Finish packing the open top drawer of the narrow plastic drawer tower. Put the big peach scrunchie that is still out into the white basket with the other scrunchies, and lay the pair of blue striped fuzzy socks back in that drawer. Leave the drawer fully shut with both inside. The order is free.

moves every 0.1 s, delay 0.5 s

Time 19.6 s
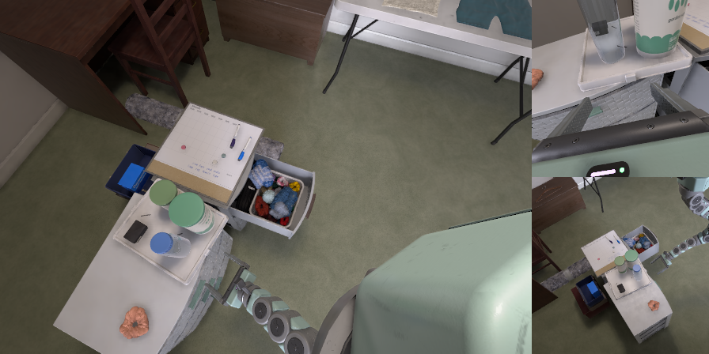C569 R456731247427556539546499589110e544661185

R455495466499487499500
R452495471499487498500e459494502
R450495477499487497500e459499509
R452496486499487497500e461504515
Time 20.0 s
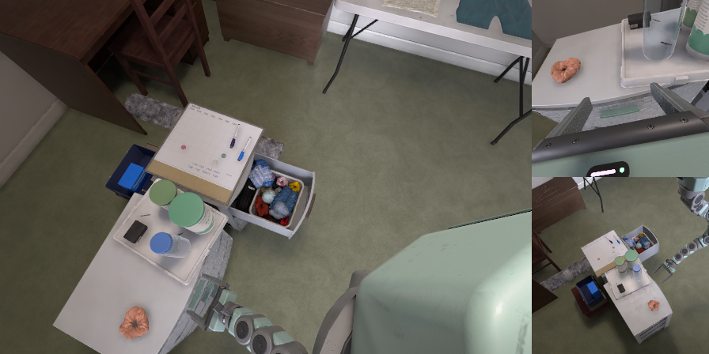C569 R442729230423558527533499595110e537657183

R454496491499488497500e463508519
R465498497499491497500e472508518
R476499501500494498500e481508515
R489500502500497499500e491507510
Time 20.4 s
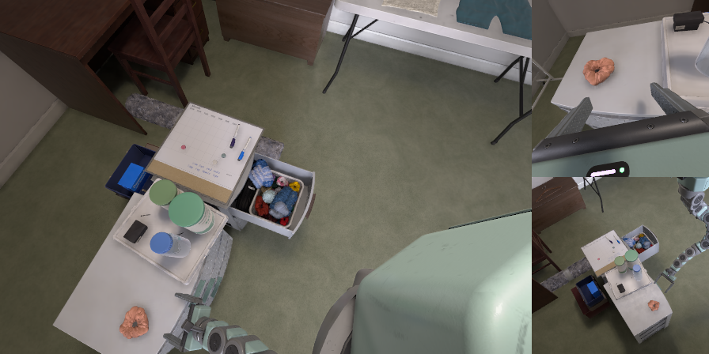C569 R420727214421560510513499599110e516653182

hold
R501501501
hold
R499501501
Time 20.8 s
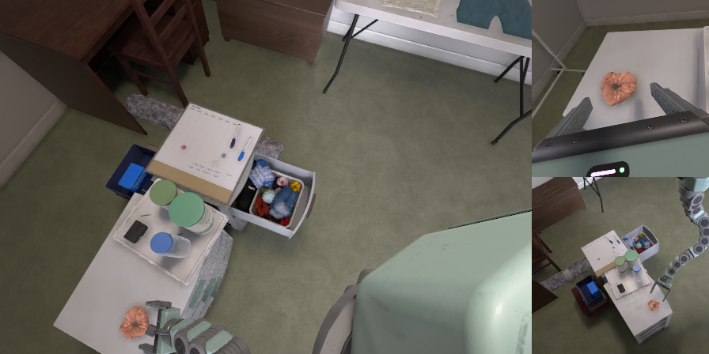C569 R403726210423564498498500600110e504655188

R494506500
R488513499
R484516499
R482517500
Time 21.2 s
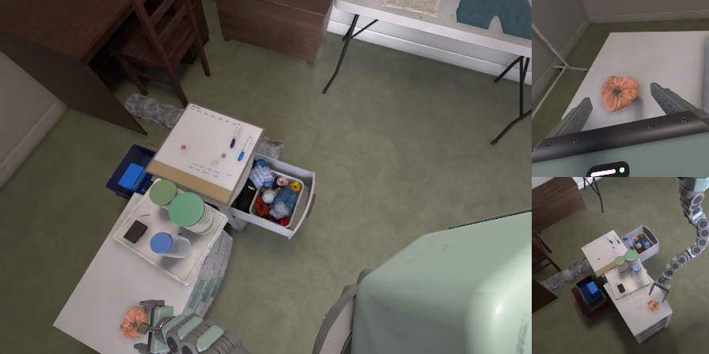C569 R401726210423564497496500600110e503656189

R482519499
R482518500
R485517499
R488513500
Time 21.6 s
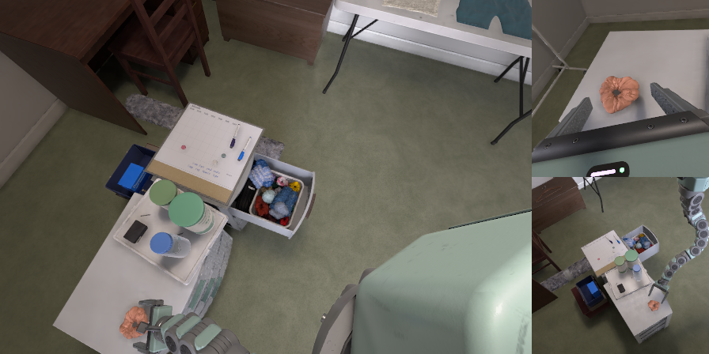C569 R398730210423564497496500600110e499660192

R493506500
hold
R501501499
R500501500500499499460
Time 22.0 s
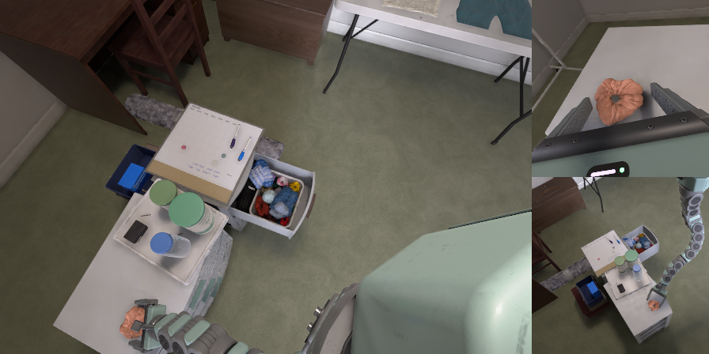C569 R391737210423564497496500600110e494664196

R500501500500499499460
R501501500500500500460
hold
hold
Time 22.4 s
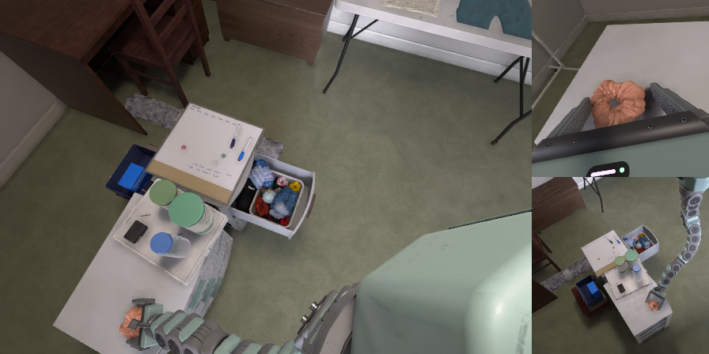C569 R387740210423564497496500600110e491665199

R500501499500500500460
R500501500500500500460
R500501501500500500490
R500501500500500500490
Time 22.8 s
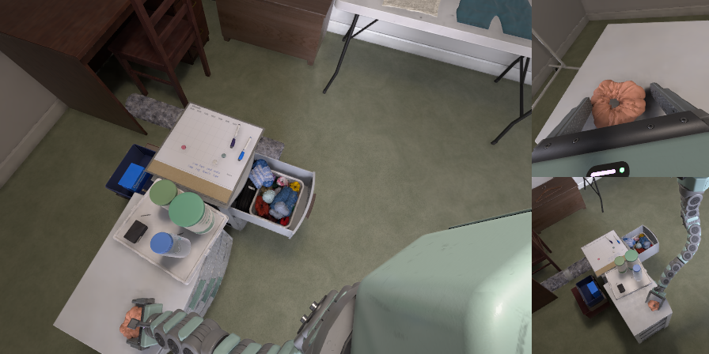C569 R387740210423564496495500600110e491666200

R500501500500500499490
R499501499500500499490
R499501500500500500490
R500501499500500500490
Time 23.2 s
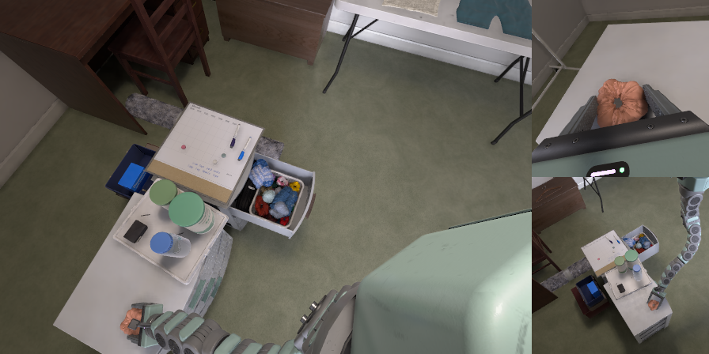C569 R387740210423564497495500600079e491666200

R500501499500500500490
R499501499500500500490
R499501499500500500490
R499501500500500500490
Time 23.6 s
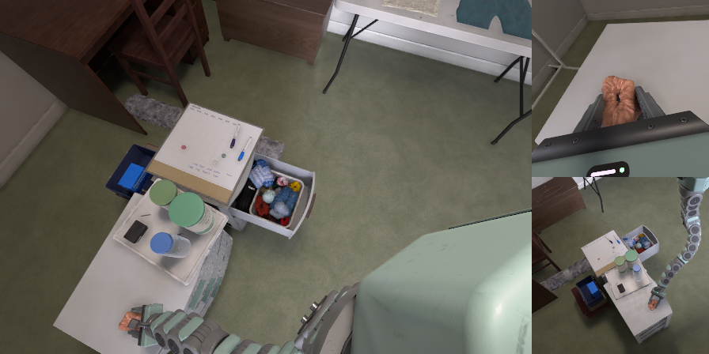C569 R387740210424564497496500600049e490665199

R499501500500500500490
R499501500500500500490
R499501501500500500490
R499501500500500500492
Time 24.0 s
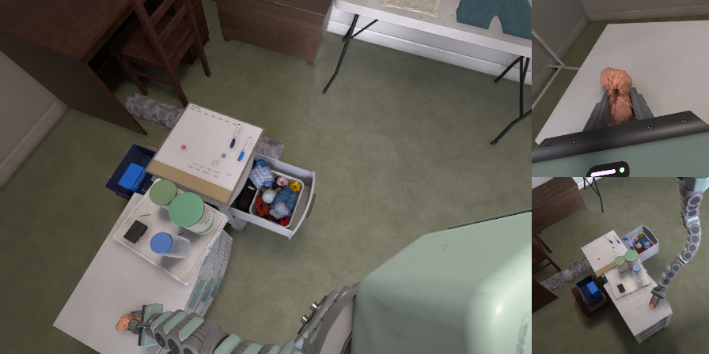C569 R387740210423564497495500600034e490665199

R499501500500500500493
R499501500500500500494
R499501500500500500495
R499501500500500500495
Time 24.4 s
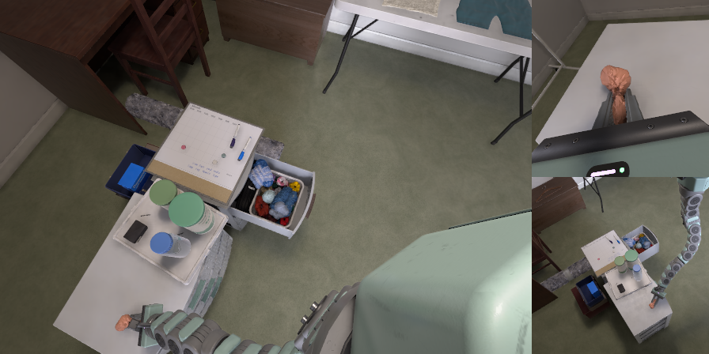C569 R387740210423564497496500600017e490665199

hold
hold
R503491500
R509481500
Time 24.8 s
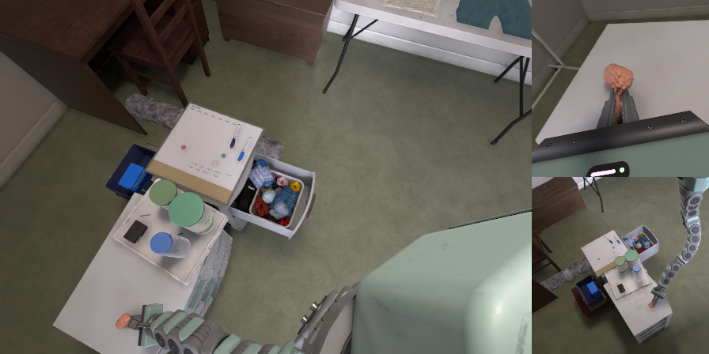C569 R387740210423564497496500600008e490665199

R520472500
R530470501e529483480
R542482503500501501500e541492484
R550497505501502502500e548502489
R553503510501503501500e550505494
R553504516500505500500
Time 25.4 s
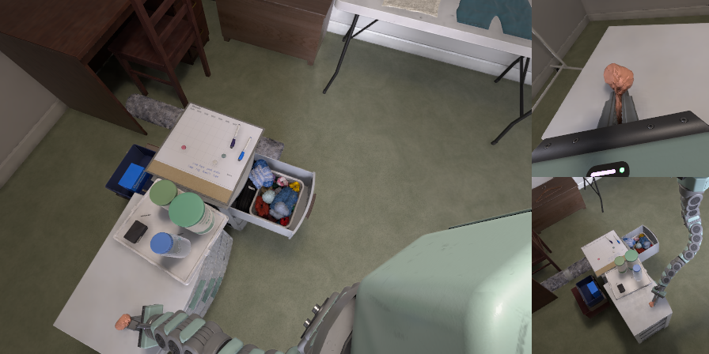C569 R390735209424564496495500600008e495660194

R550504522500506500500
R549504526501507500500
R547504530501508500500
R545504534500509500500
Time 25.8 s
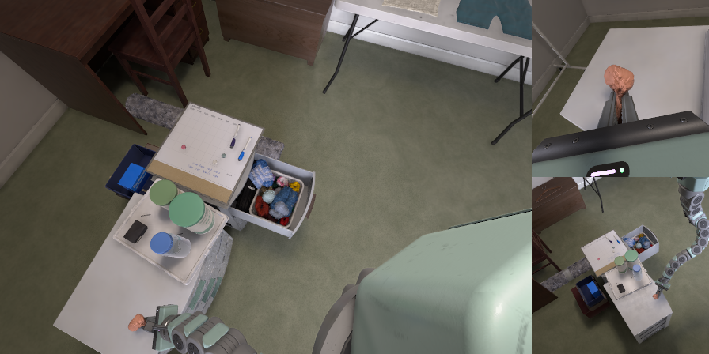C569 R407729210423564497496500600008e508659189

R543504536500509500500e536506508
R542503538501510499500e534506510
R541503541501511499500e530505508
R540503541500511499500e528506510
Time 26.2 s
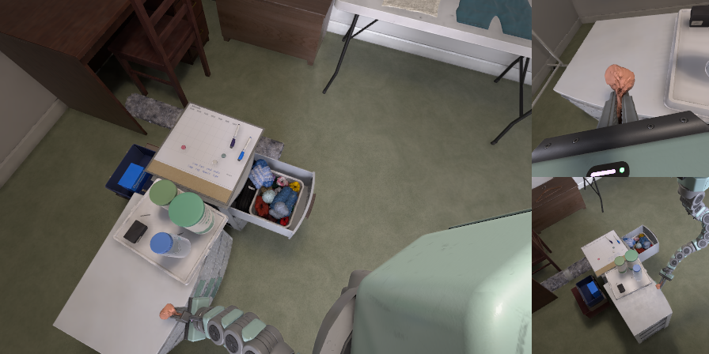C569 R431730221423564504505500600008e533661190

R537503541500510499500
R535502541500510499500
R534502541500511499500
R534502541500511499500
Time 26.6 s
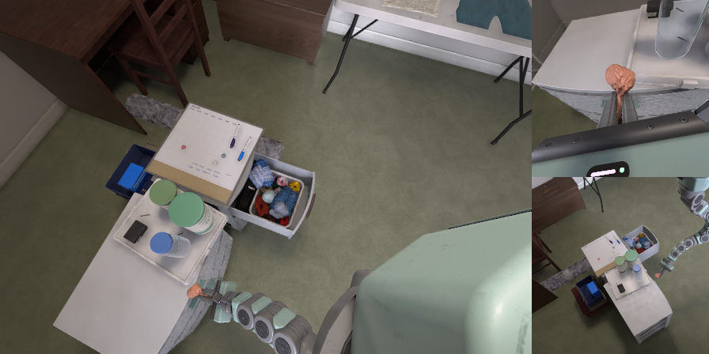C569 R450731236424564514518500598008e548664194

R534501544500511499500
R535502546500512498500
R535502547500512498500
R534501548501513499500
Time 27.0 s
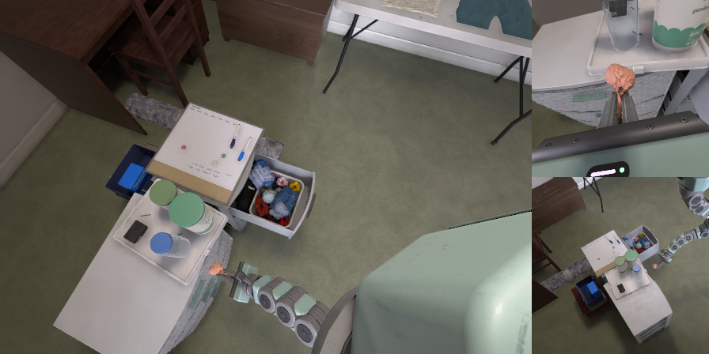C569 R464733251427565523530501595008e557666200

R535502549500513499500e504495514
R535502549500513498500e499498511
R534501550500513498500e497501512
R534502549500513499500e497503513
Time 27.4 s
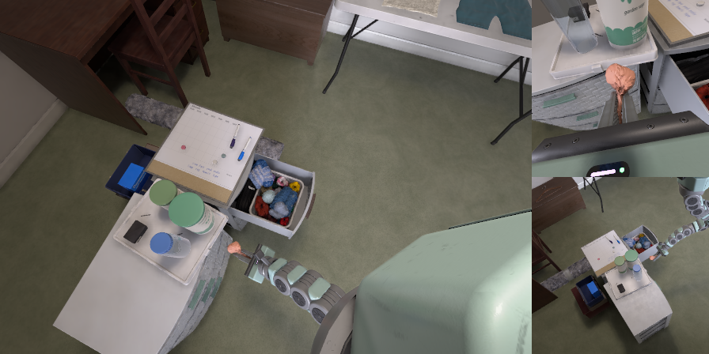C569 R481734271434566534547501588008e569663214

R533501550500513499500e491508512
R533501550500512498500e486511511
R533502549499513498500e487511515
R533501551499513498500
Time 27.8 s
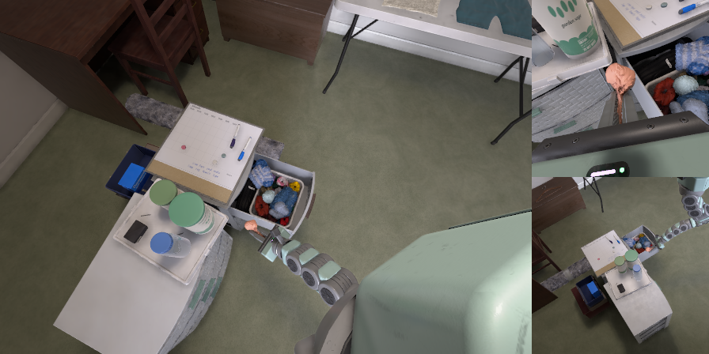C569 R493734289440567544560501580008e571661220

R531501548499513498500
R529500546499512499500
R525501538499510499500
R519500528500507499500e487509513
